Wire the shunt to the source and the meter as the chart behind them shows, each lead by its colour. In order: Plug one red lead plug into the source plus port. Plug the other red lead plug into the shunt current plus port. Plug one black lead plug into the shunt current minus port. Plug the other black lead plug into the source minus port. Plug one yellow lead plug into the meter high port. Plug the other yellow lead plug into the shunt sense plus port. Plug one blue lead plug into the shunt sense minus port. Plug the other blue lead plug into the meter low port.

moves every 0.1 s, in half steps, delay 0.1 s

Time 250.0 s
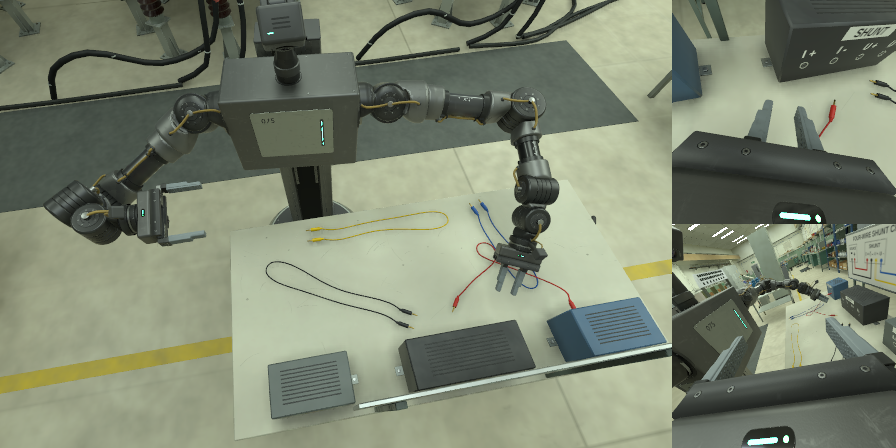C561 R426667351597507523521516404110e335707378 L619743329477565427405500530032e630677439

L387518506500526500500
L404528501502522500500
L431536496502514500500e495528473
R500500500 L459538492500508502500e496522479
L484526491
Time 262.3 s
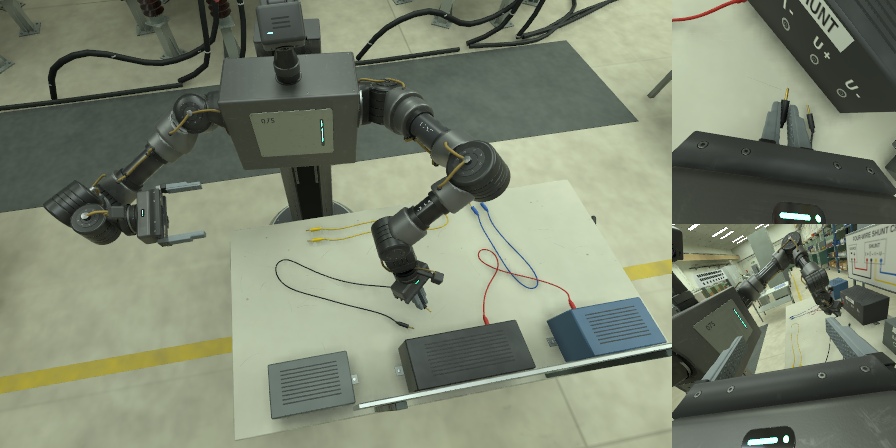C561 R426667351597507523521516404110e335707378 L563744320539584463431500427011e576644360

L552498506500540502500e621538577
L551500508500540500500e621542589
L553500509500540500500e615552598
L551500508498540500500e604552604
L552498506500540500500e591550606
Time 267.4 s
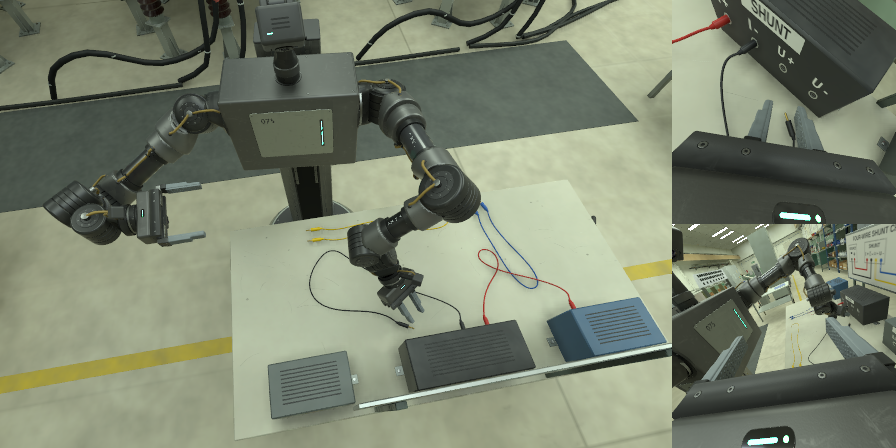C561 R426667351597507523521516404110e335707378 L555744311553566448430500429032e556652350

L470538496495482495500e394524491
L491536494498490498500e435518497
L503522496
hold
hold
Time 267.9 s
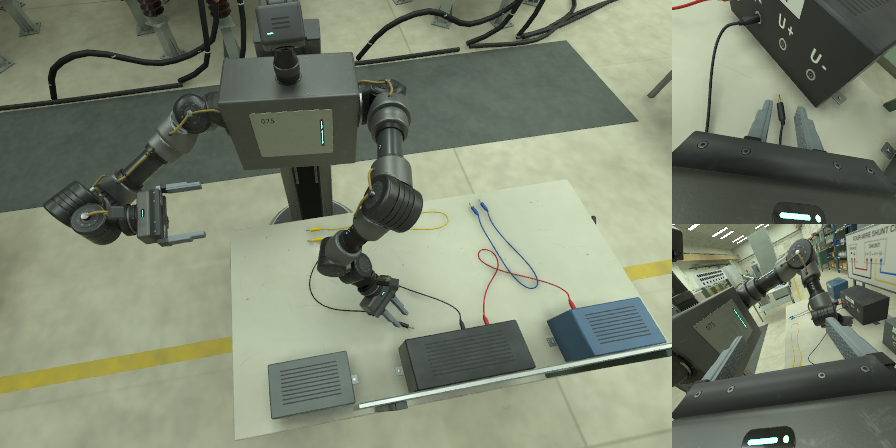C561 R426667351597507523521516404110e335707378 L548751310564561453441500419032e530656348

hold
hold
L507518495
L514536491e513536495
L516544491e518548493
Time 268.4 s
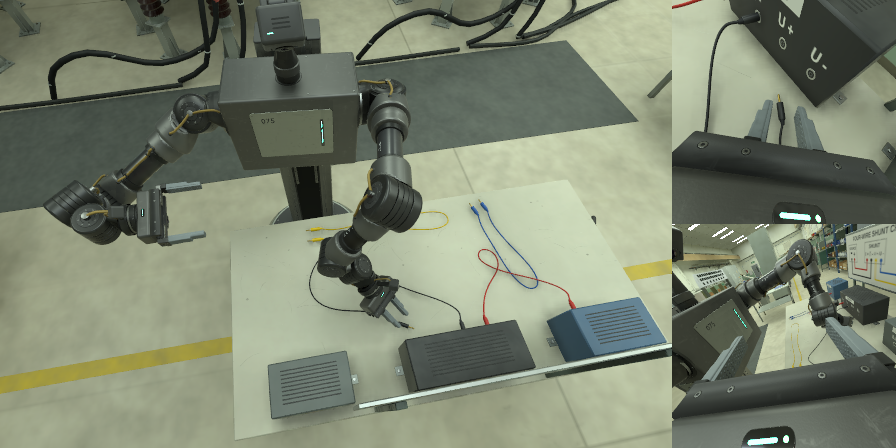C561 R426667351597507523521516404110e335707378 L548752310564561453441500419032e531656348

L512534492e517538495
L505520495
hold
L500500500
hold
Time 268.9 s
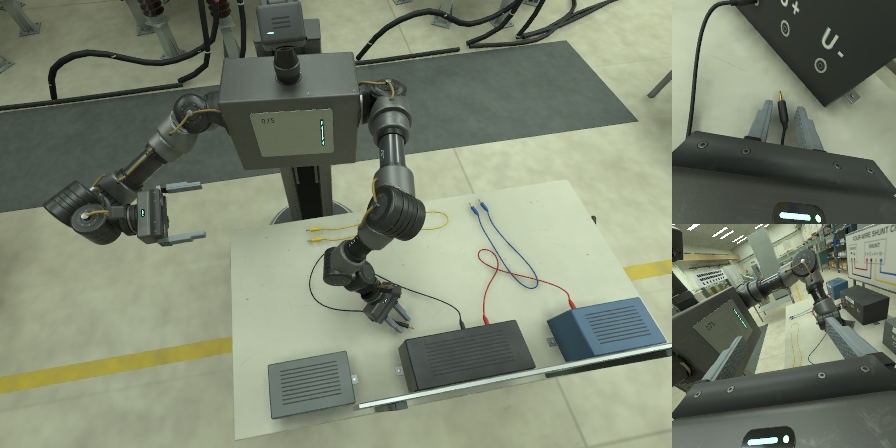C561 R426667351597507523521516404110e335707378 L551759308564561454441500419032e534664347

hold
L500500500500498500468
hold
hold
hold
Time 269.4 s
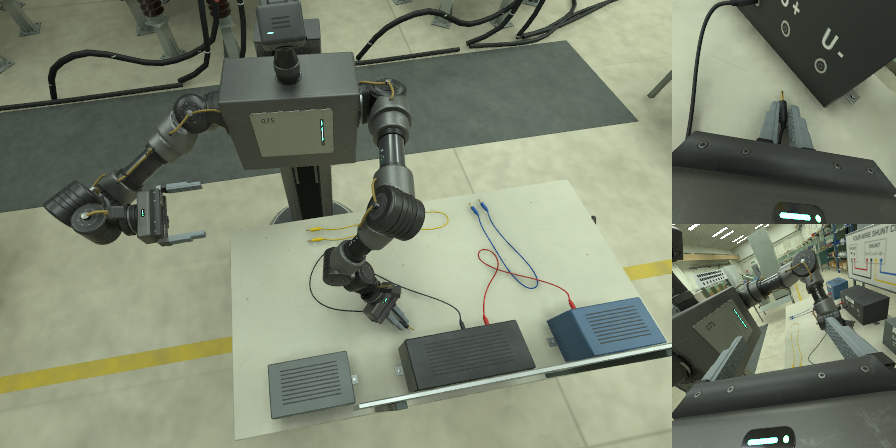C561 R426667351597507523521516404110e335707378 L551759308564561454442500419011e533664347

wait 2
L500486502500504500500
L495462503500508500500
L505434505500514500500
L522418511500520500500
L556426517500524500500
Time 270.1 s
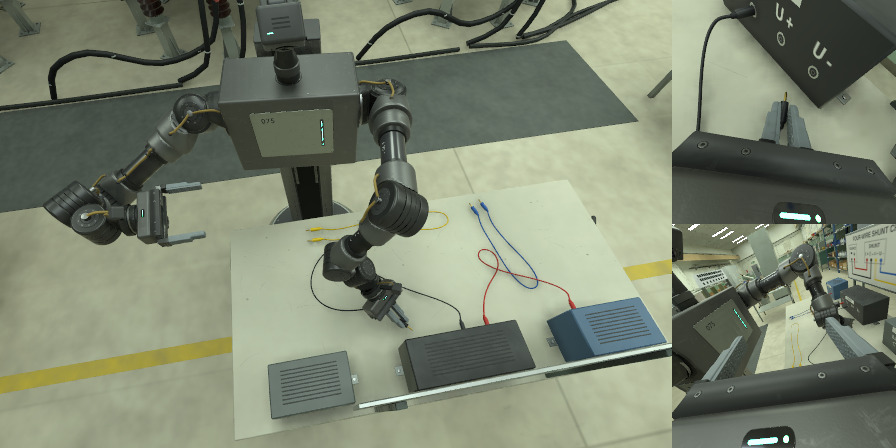C561 R426667351597507523521516404110e335707378 L550753309562561451438500422011e535658347

L587454524500522500500
L611482526500518500500e641476530
L617496526500516500500e663502541
L619500526500516500500e682510561
L619500528500518500500e702522591
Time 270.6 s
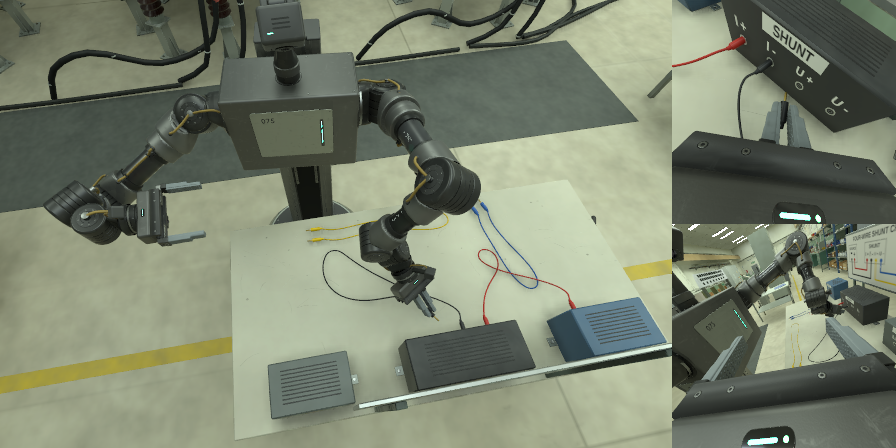C561 R426667351597507523521516404110e335707378 L570743314553562441426500433011e562647353

L621500528500518500500e717534629
L621500528500516502500e712536665
L619500528498516502500e685536688
L615500527498516502500e659556705
L613498527498518500500e630580718
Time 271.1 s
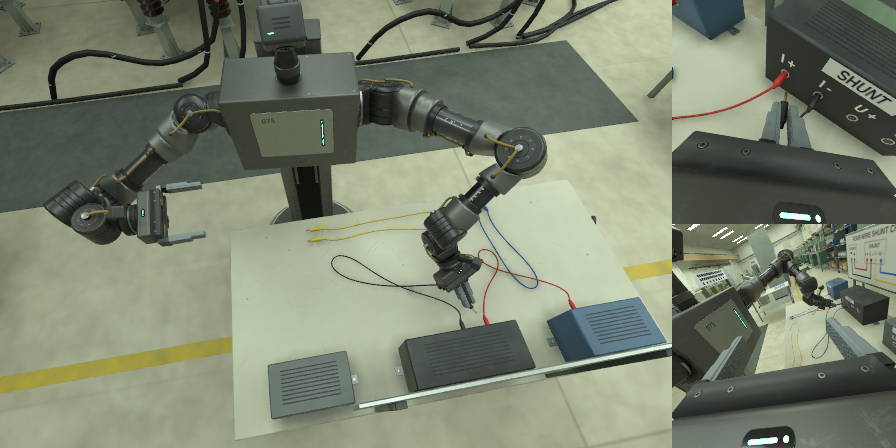C561 R427667351597507523521516404110e335707378 L598743320545562436418500443011e608653383

L613494525498518500500e594586702
L617496526498518500500e558578681
L617496525498518502500e533558649
L619498526498518500500e518540622
L617496526498518500500
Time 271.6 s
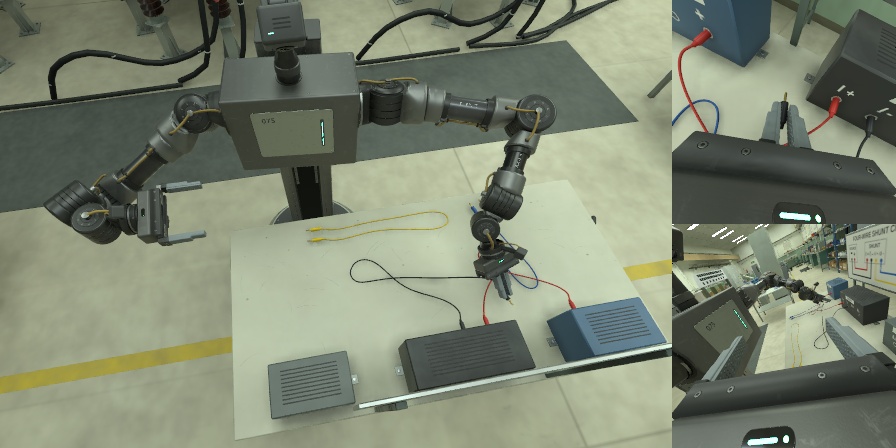C561 R426667351597507523521516404110e335707378 L625743327536562430411500454011e629670427

L617498526498518500500
L617498527500518500500
L617500527500516500500
L617498527500516500500
L617500527500516500500
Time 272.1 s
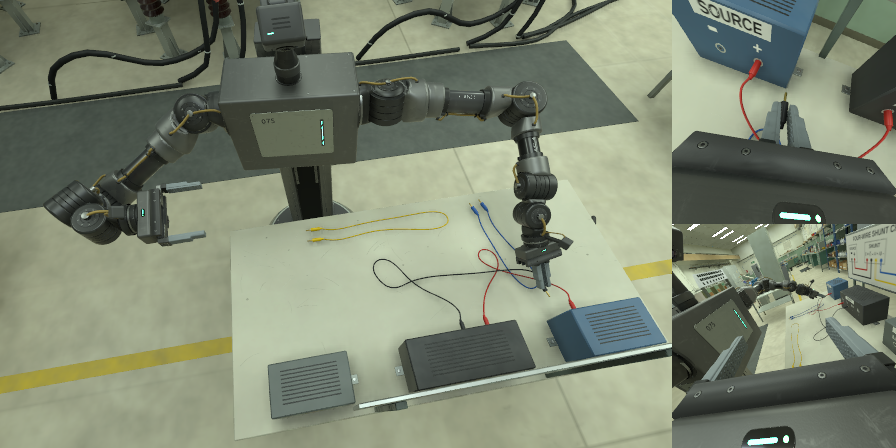C561 R426667351597507523521516404110e335707378 L654743333526562425405500468011e630674442

L617502527500516500500
L611506518500514500500
L599516506500512500500
L573522490500510500500
L543526480
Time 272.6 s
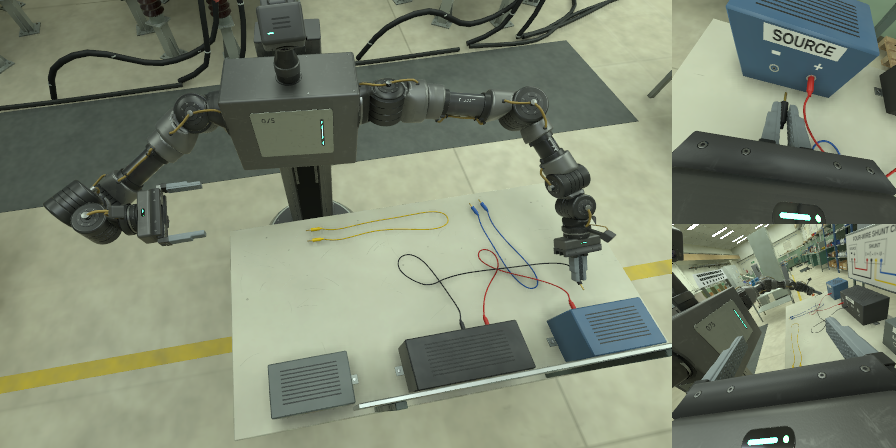C561 R426667352597507523521516404110e335707378 L680744338516561423402500480011e630675436

L518520479
hold
hold
hold
hold
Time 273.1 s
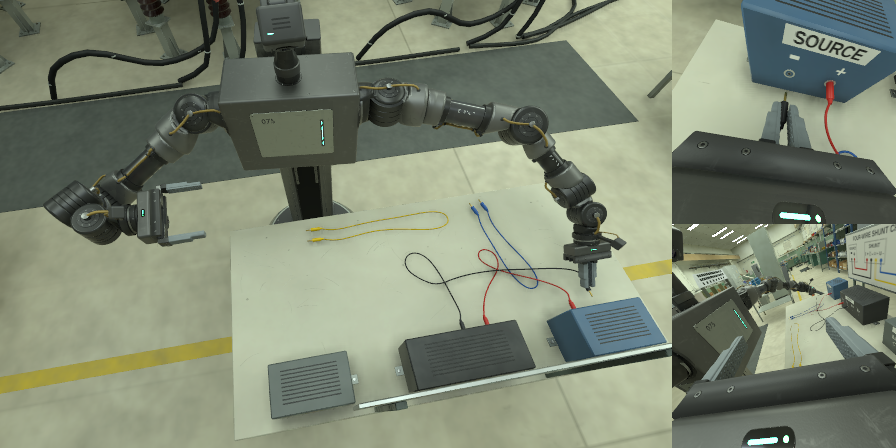C561 R426667351597507523521516404110e335707378 L686748335514561422402500482011e629678426

hold
L504500480500502500500
L507500465
L507500456
L505500462498500498500
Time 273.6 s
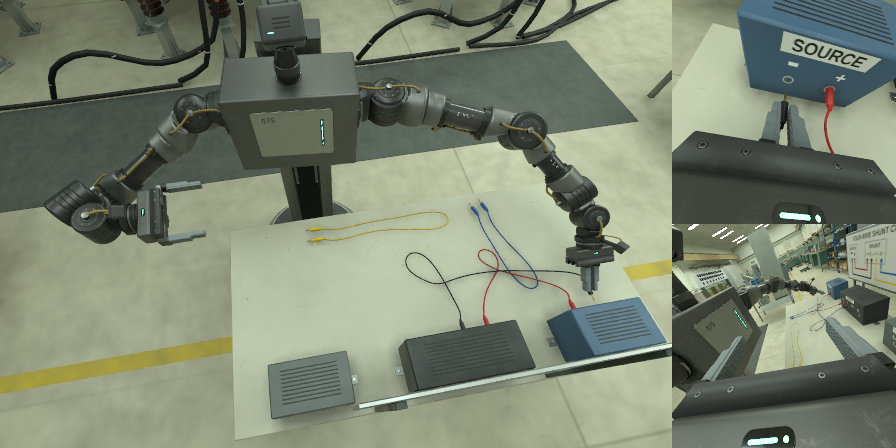C561 R426667351597507523521516404110e335707378 L687748330513561422401500483011e627680419

L506500471
L507498477
L505498475
L504498468
L507500467
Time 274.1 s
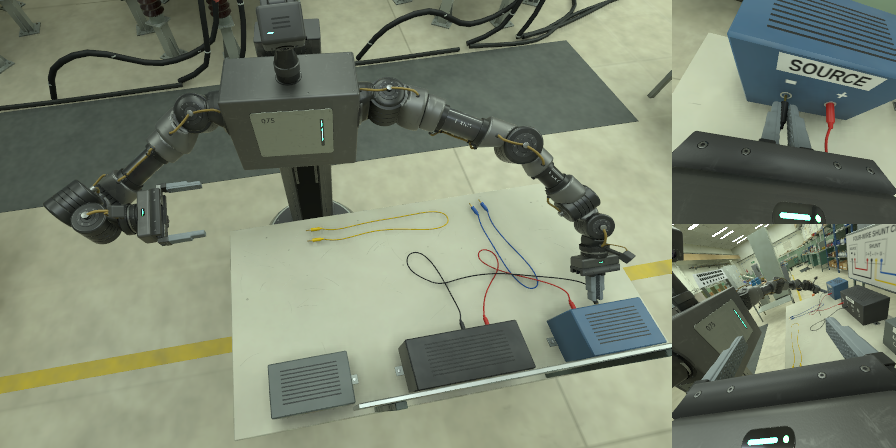C561 R426667352597507523521516404110e335707378 L688748325513561422401500483011e625684413

L506500469
L506500473
R503500496 L503500474
L502500488
L498500502
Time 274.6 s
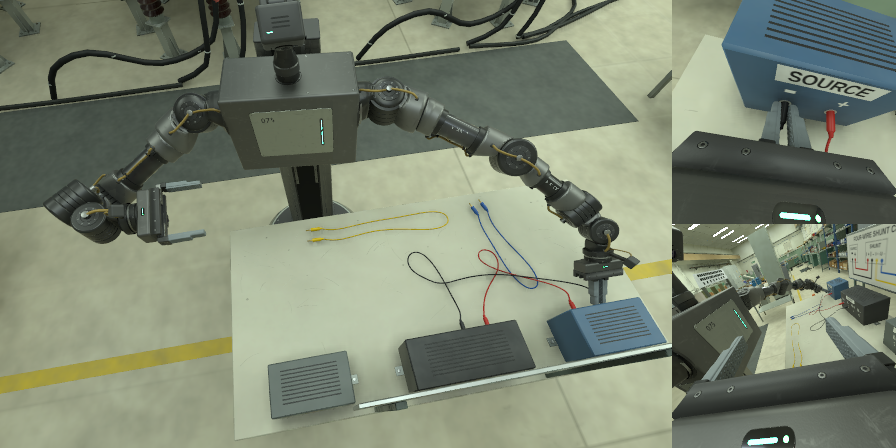C561 R426667352597507523522516404110e335707378 L688748322513562423401500483011e622687407

L497500504
hold
L498500502
hold
hold
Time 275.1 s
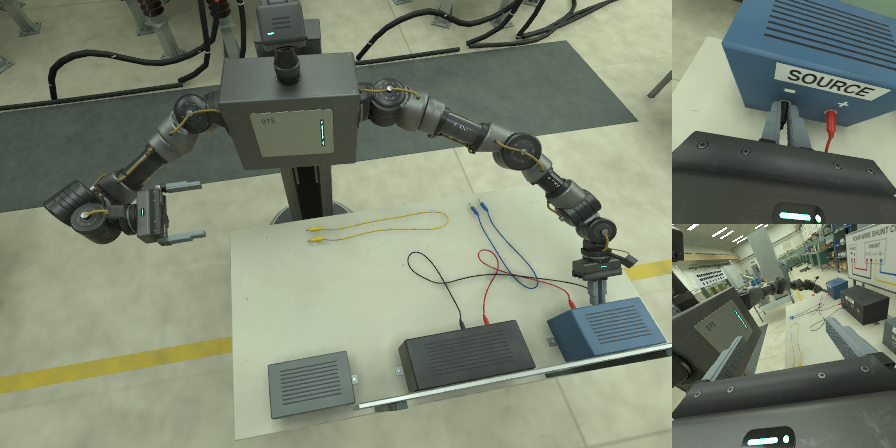C561 R426667352597507523521516404110e335707378 L688748322514561422402501483011e624685409

R500500500 L498500502500500502521
hold
hold
L498498502500502500500
hold
L500500500
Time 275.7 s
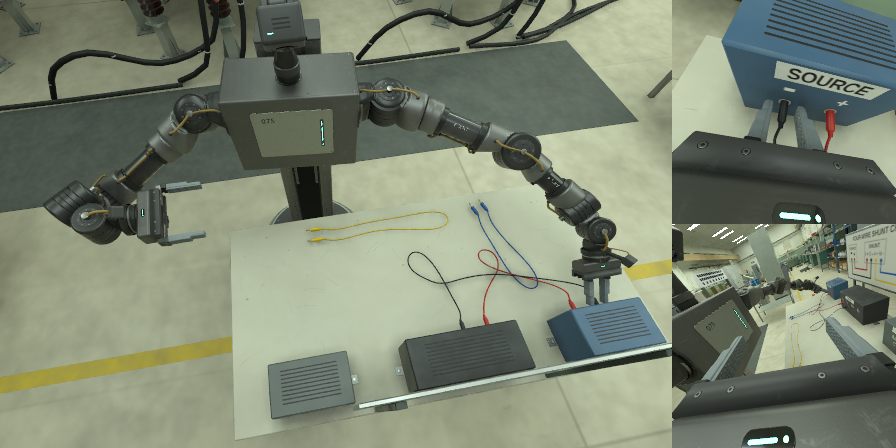C561 R426667351597507523521516404110e335707378 L688748322514561422402500483032e624685410

L496490507500504500500
L488470520502512500500
L469452535502522500500
L436450544504532501500
L403464546504538501500
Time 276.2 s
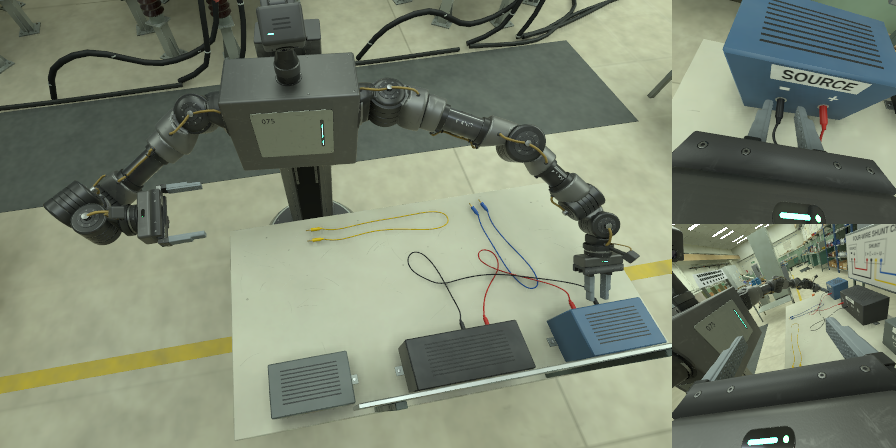C561 R427667351597507523521516404110e335707378 L686744325508561422401500490032e626680415

L378484539504538501500
L369498533504536501500
L367504531504536501500
L369504531504536501500
L365504532504536499500
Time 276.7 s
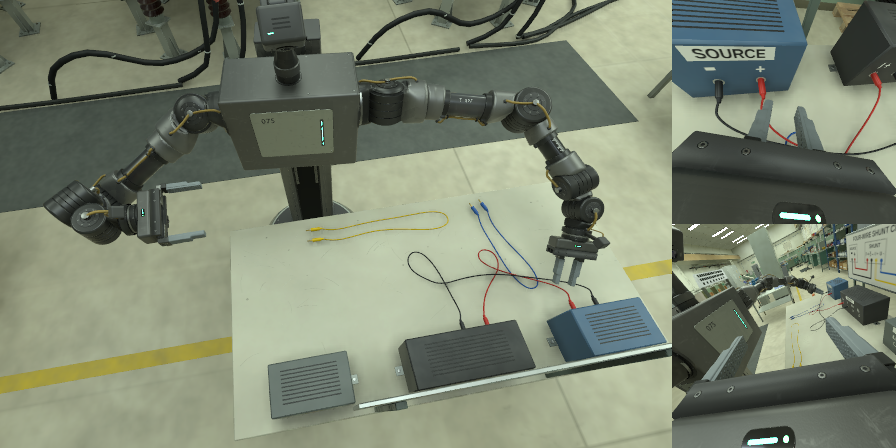C561 R426667351597507523521516404110e335707378 L660739334486564424402500518032e630672435

L367504531504534499500
L369504531504534499500
L369504531504534501500
L369504533504534501500
L371504533502534500500
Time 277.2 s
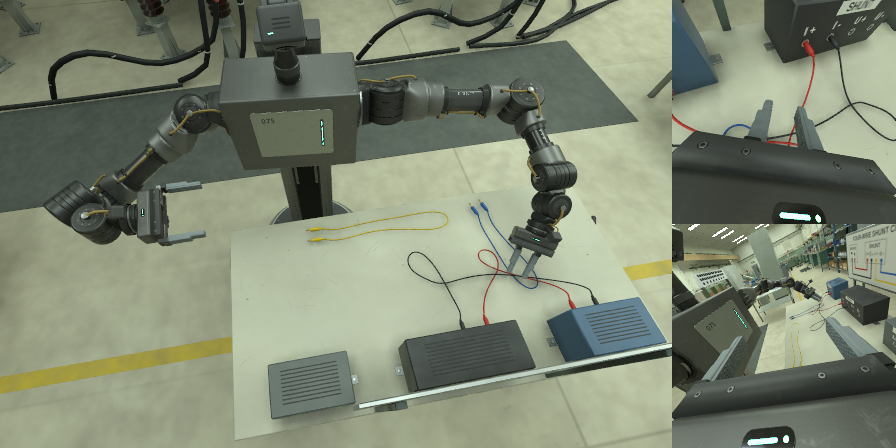C561 R426667351597507523521516404110e335707378 L628740342467566432410500544032e630675446

L371504533502534498500
L371504533502534498500
L371504533504534499500
L371506533504534499500
L371504533502534498500
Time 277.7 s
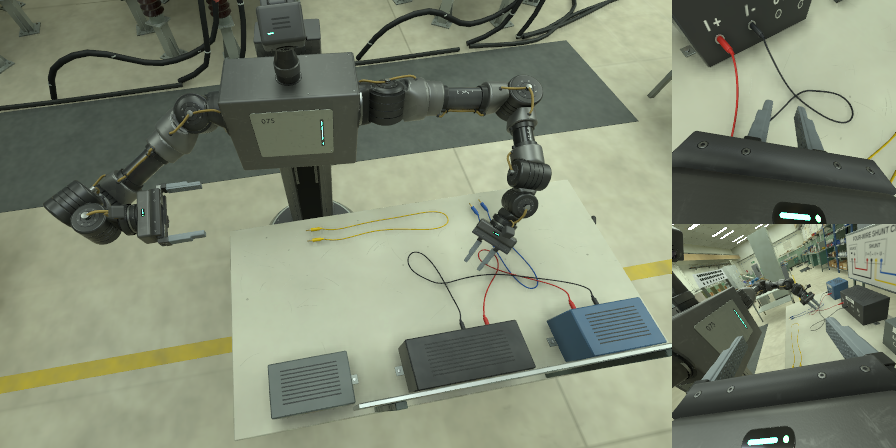C561 R426667351597507523521516404110e335707378 L595741350450568446427500568032e630674448

L371504533502534498500
L371504535502534498500
L373504534502534498500
L375504534502534498500
L375502534502534498500
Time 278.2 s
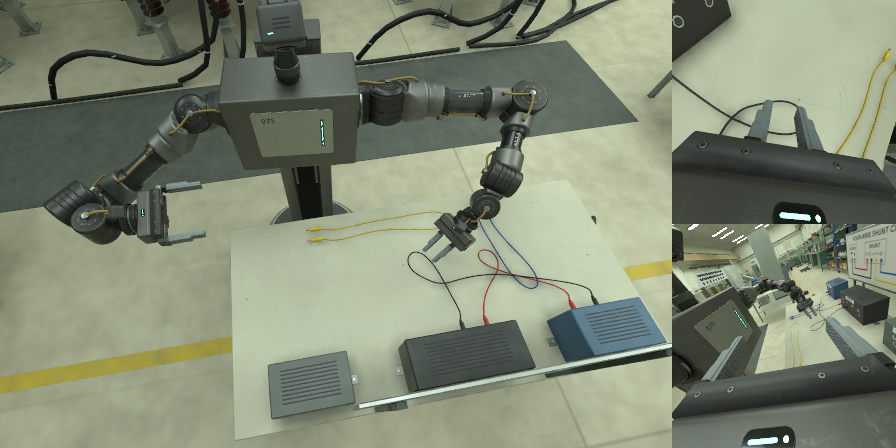C561 R426667351597507523521516404110e335707378 L567743357440570461446500584032e630673440

L375502534502534498500e491484413
L375502534500534498500e484482399
L375504534500532498500
L377504534500532498500
L375502534500534498500
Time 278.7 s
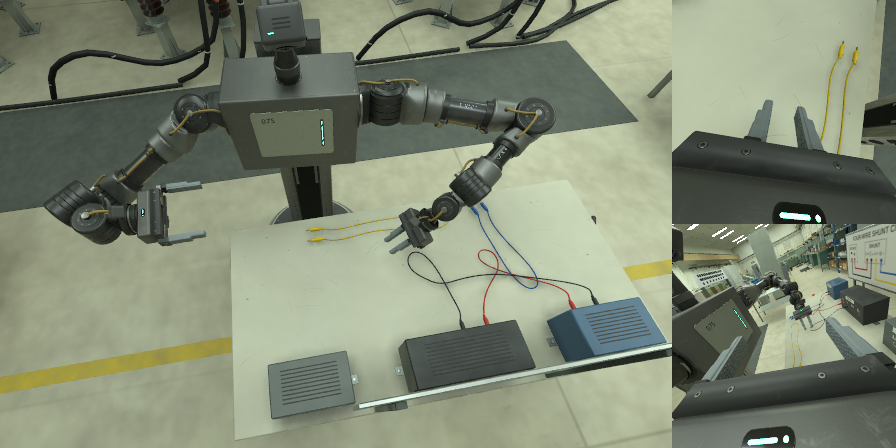C561 R426667351597507523521516404110e335707378 L538743365433571480471500596032e627670419

L377502534501534496500
L377504534501532496500e425496356
L377504533500532498500e408496357
L377506534500532498500
L385512532500530498500
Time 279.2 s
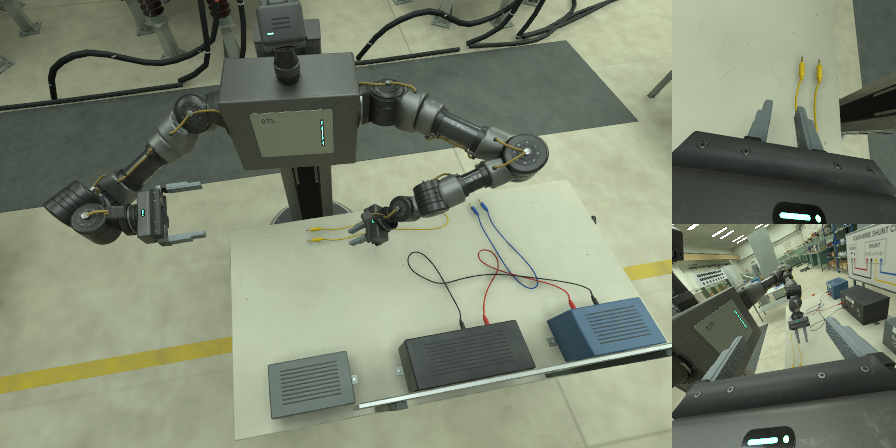C561 R426667351597507523521516404110e335707378 L508744373432573498497500600032e612669386

L403524527500524498500
L427532520500518500500
L455534511
L479528504
hold
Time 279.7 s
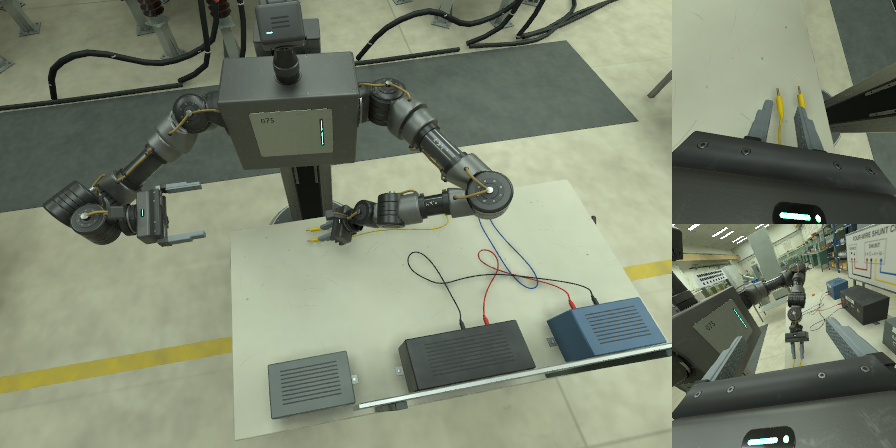C561 R426667351597507523521516404110e335707379 L487750379434574511516499599032e591675365

hold
L500500500
hold
L498502502
L492516500500496500500e487512493
L484532499500492500500
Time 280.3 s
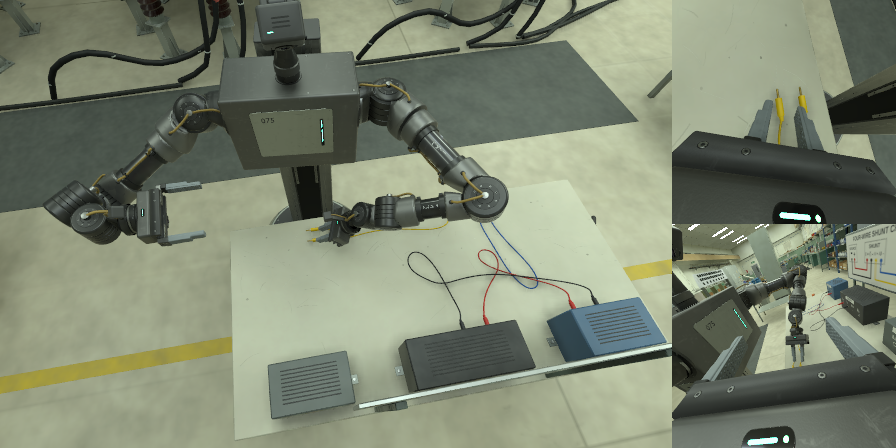C561 R426667351597507523521516404110e335707379 L486752379434574511516500599032e590677364

L482540500500492500500
L485534501
L494520501
L498508500500498500500
hold
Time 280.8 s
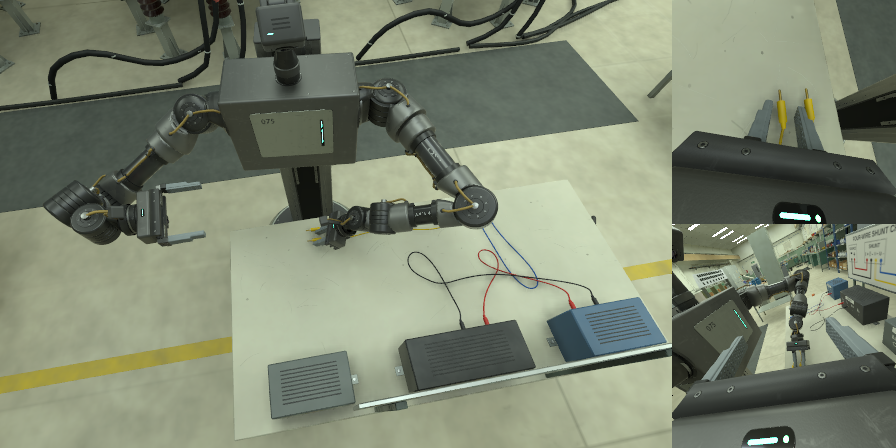C561 R426667351597507523521516404110e335707378 L483759379433574508512500599032e587684363

hold
L500500500500500500468
hold
hold
hold
hold
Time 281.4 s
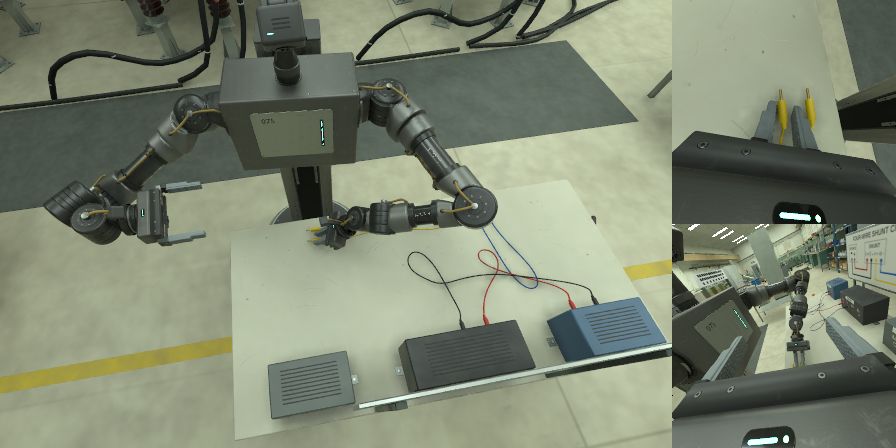C561 R426667351597507523521516404110e335707378 L483759379433574508511500599015e587685363

hold
L502494500
L504472499500494500500
L505448495500486500500
L505428485498476500500
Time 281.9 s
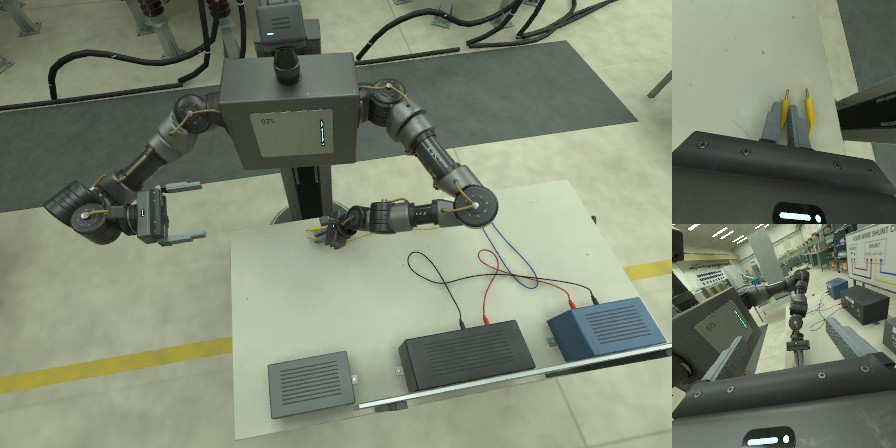C561 R426667351597507523521516404110e335707378 L483757379433574506509500600011e588681363

L504424470500468500500e499422494
Re500500500 L497444455500462500500e486436489
L489470441500458500500e475456483
L485488434500456500500e468480477
L485500432500456500500e462490476
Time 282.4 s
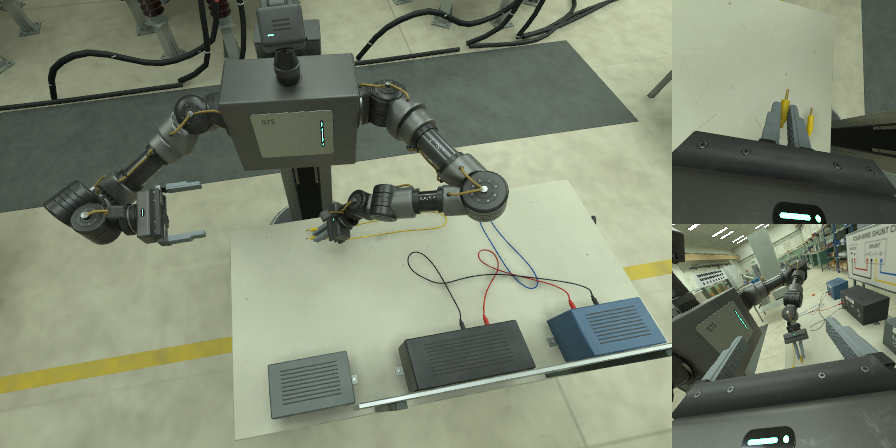C561 R426666351597507523521516404110e335707378 L483744371434574489484500599011e586669361

L485500432500456500500
L485498430498456500500
L485498432498456500500
L487498430498456500500
L487500432500456500500
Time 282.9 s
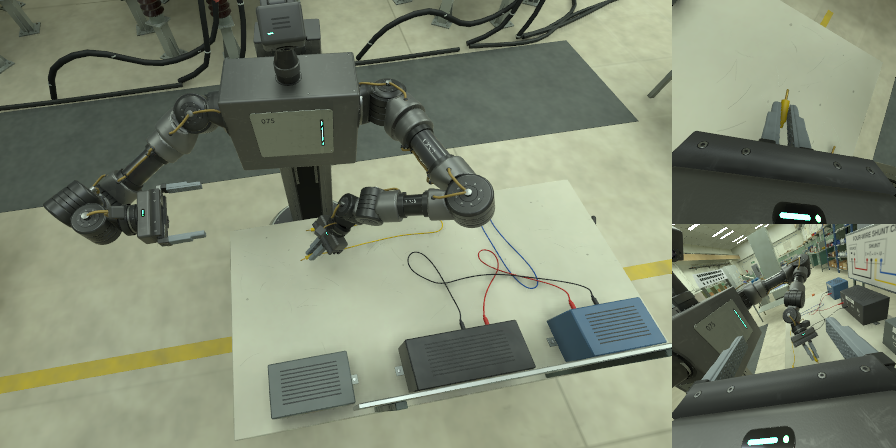C561 R426667351597507523521516404110e335707378 L480744355442574466450500586011e575665355

L487500432500456498500
L489500434500456498500e396442477
L489498434500458498500e393444483
L489498434500456500500e394452489
L489498433500456500500e395462493
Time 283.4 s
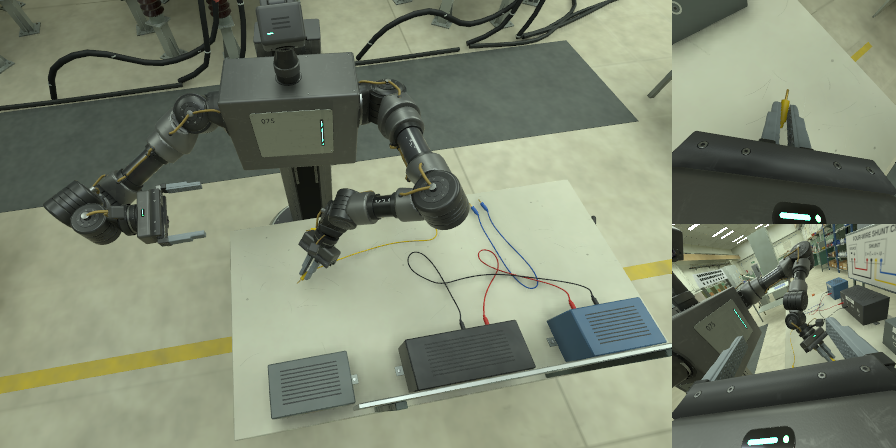C561 R426667351597507523521516404110e335707378 L477744339457575449423500564011e555655350

L491500433500456500500e396470498
L491500433498456498500
L491500435500456498500
L490498437500456500500
L490498437500456500500
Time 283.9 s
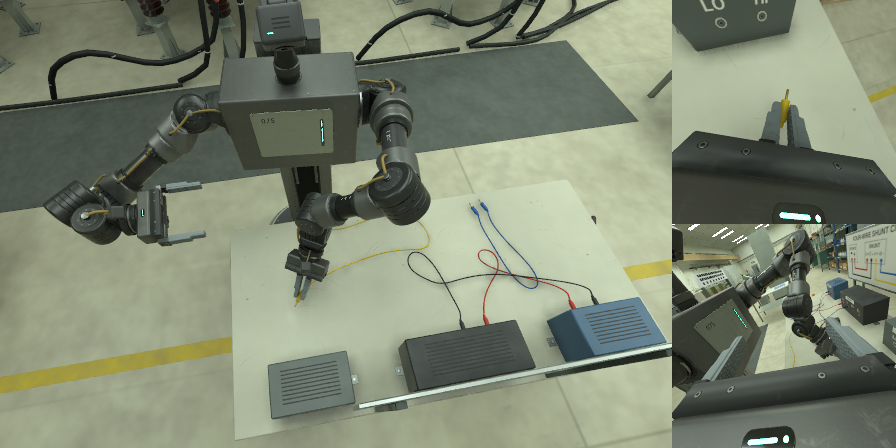C561 R426667351597507523521516404110e335707378 L474744321480575436404500530011e529648349

L490500437500454500500
L490500439500456500500e443534501
L492502437498456500500e451542500
L495512434498462500500
L499520433498468500500
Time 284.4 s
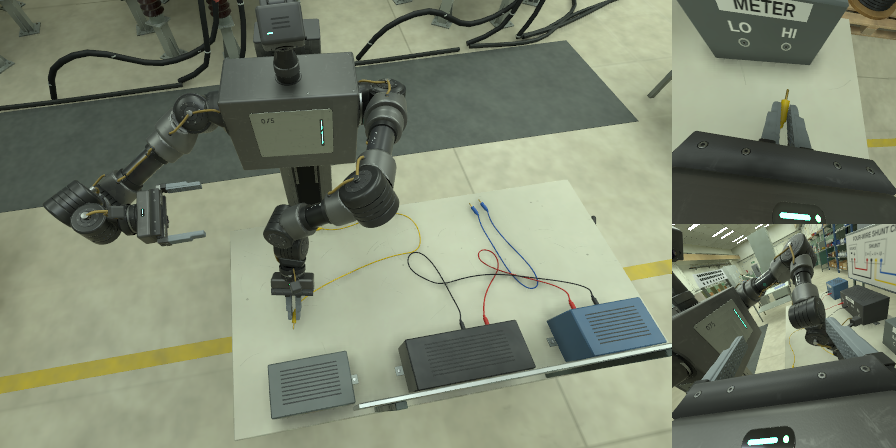C561 R426667352597507523521516404110e335707378 L472744308502575434400500497011e518653350

L501524445500482500500
L504522460500492500500
L504514478
hold
hold
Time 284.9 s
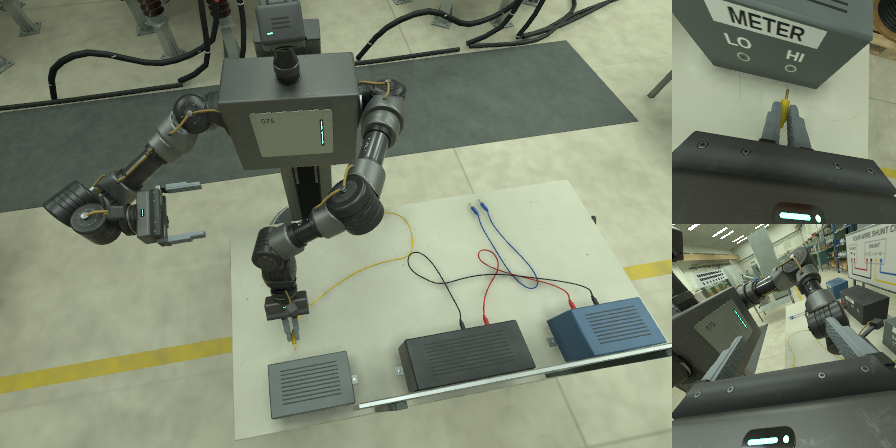C561 R426667351597507523521516404110e335707378 L472748296512575434402500482011e512661350

L500500500
hold
L500500500
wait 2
L503498486500498500500e505512497
L506500471500496500500e509522496
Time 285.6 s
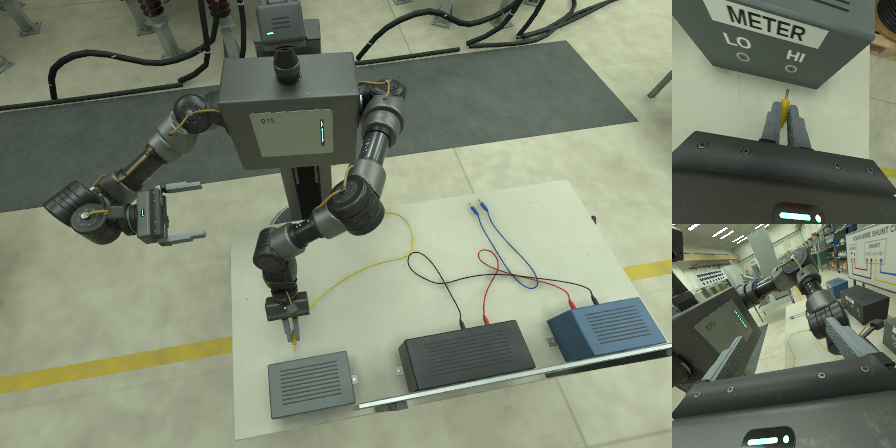C561 R426667351597507523521516404110e335707378 L472748296512574434402500482011e512661350

L510500461e511520496
L507500467e507512497
L506498471
L505498475
L505500475
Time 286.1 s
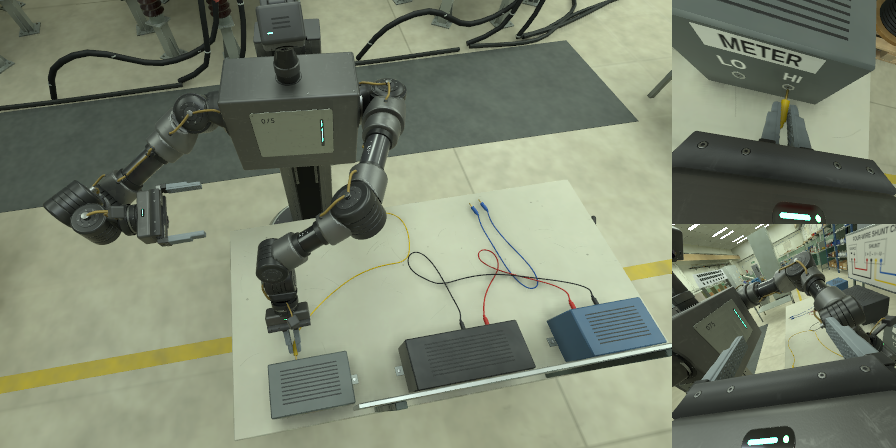C561 R426667351597507523521516404110e335707378 L473748288513574435402500481011e514664349

L505500473
L506500469
L506500469
L505500473e504512499
L504500480
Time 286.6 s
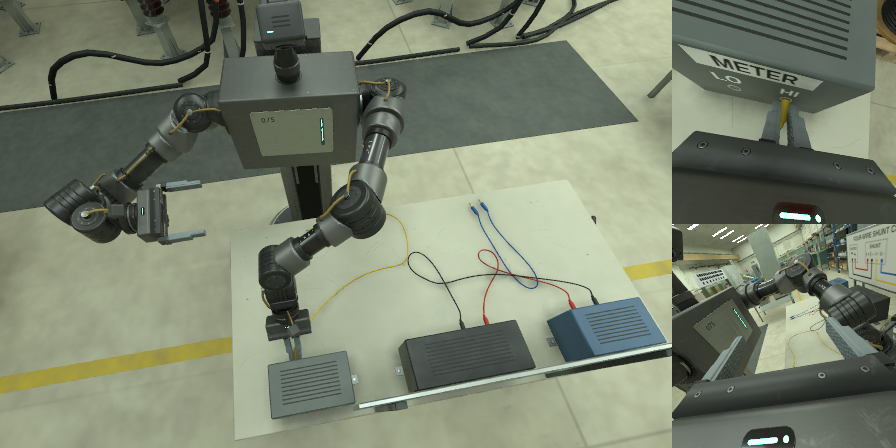C561 R426667352597507523521516404110e335707378 L474748283513575436402500481011e514666349

L501500494
L501500504e507504497
Le509506498
hold
L499498504
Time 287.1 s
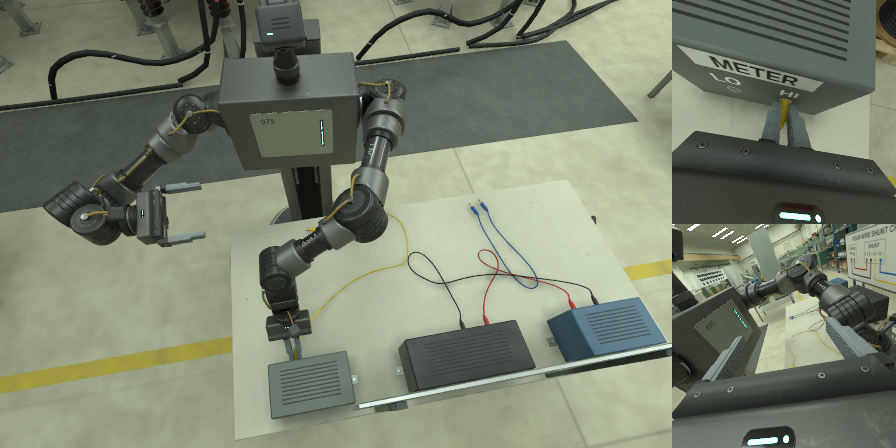C561 R426667351597507523521516404110e335707378 L474749283513574434402500481011e515667348

hold
hold
L499498504502500500521
hold
hold
hold
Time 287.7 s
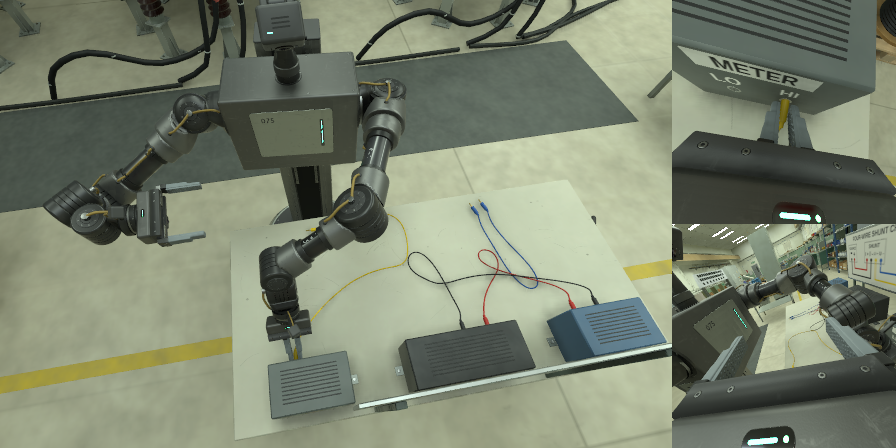C561 R426667351597507523521516404110e335707378 L474748284513575435402500481020e516667348

hold
hold
L498490508498504500500
L496472522498512500500
L494456538498522500500
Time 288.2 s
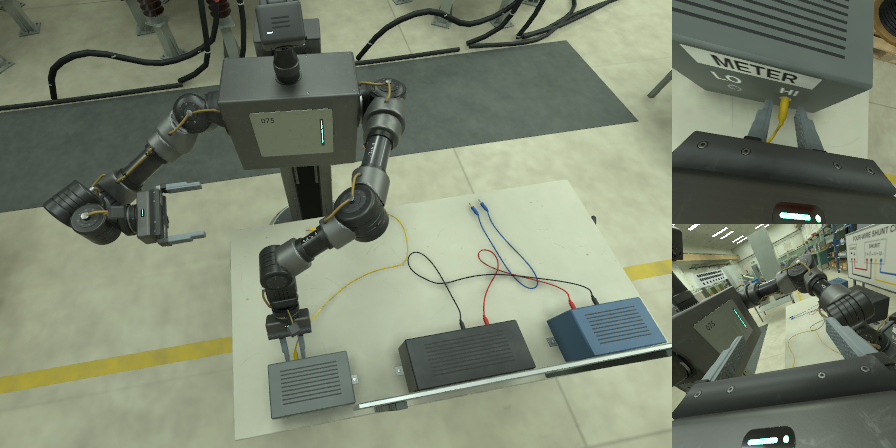C561 R426667351597507523521516404110e335707379 L474747285512575434402500482032e516667348

L496452552500532500500
L500466561500538500500
L503482566500540500500
L507496567500540500500
L507502569500542500500
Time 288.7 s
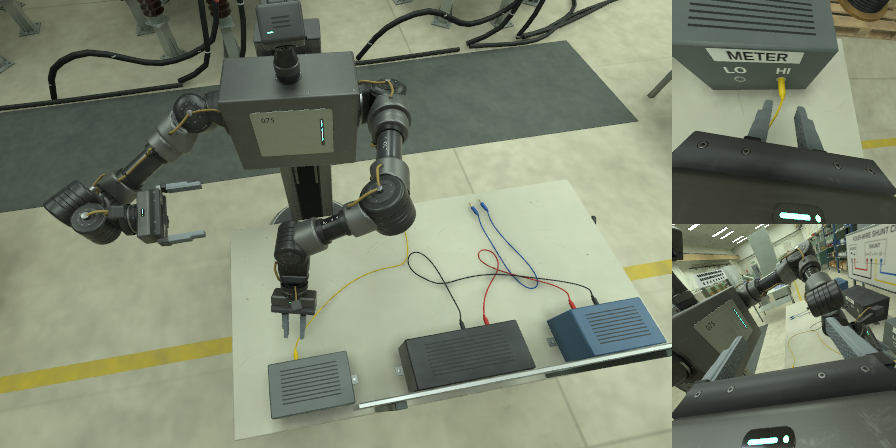C561 R426667351597507523521516404110e335707379 L473739298494574433400500509032e529657347

L509504569498542502500
L509506569498542502500
L509506569500542502500
L508506571500544500500e581504512
L508504571500544500500
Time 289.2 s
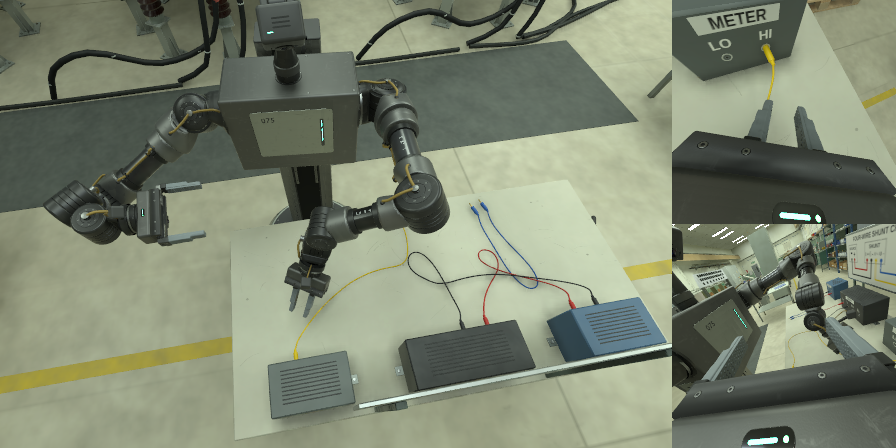C561 R426667351597507523521516404110e335707379 L475740314471573438409500542032e547656348

L508504571500542502500
L508504571500542502500
L510506571500542502500
L510506573500542502500
L508504571500542502500
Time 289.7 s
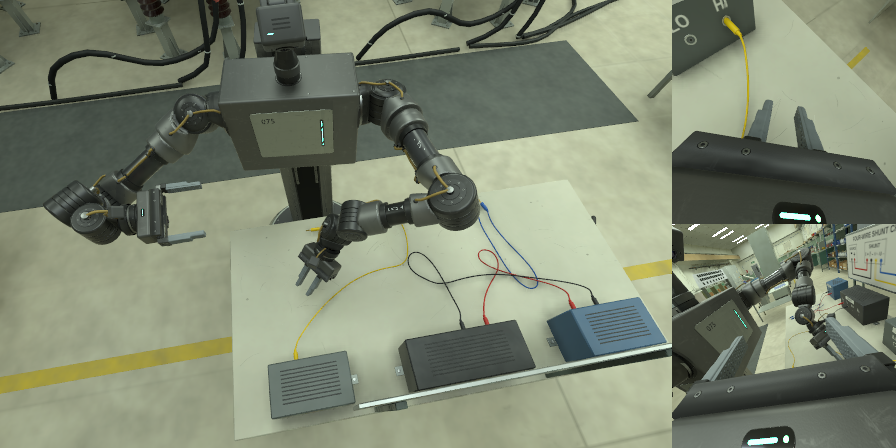C561 R426667351597507523521516404110e335707378 L477741331451572451429500570032e566661352

L508504573500542502500e566532526
L510504573500542502500e562526529
L511506576500542502500e554524525
L512506574500542502500e550522526
L512504574500544502500e546518526
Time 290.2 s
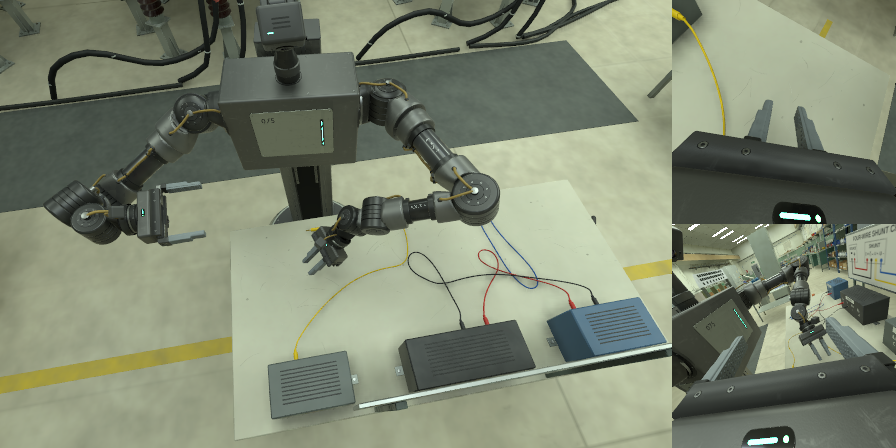C561 R426667352597507523521516404110e335707378 L479743348437571469457500590032e580668358

L512504574502542502500
L512504574502542502500
L512504574500542502500
L514504574500542502500
L513504576502542502500
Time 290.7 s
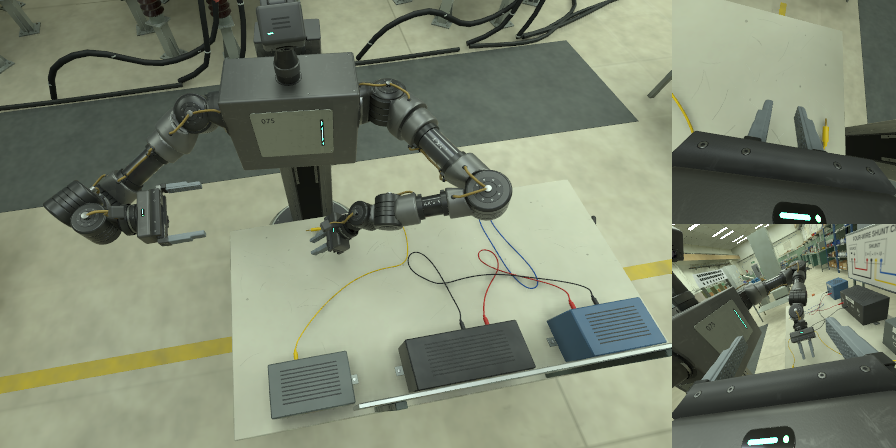C561 R426667351597507523521516404110e335707378 L482744366429570493490500600032e590671363

L516504575502542502500e513498509
L514506574500542502500
L513514570500540500500
L504524562502534500500
L498534549502524500500
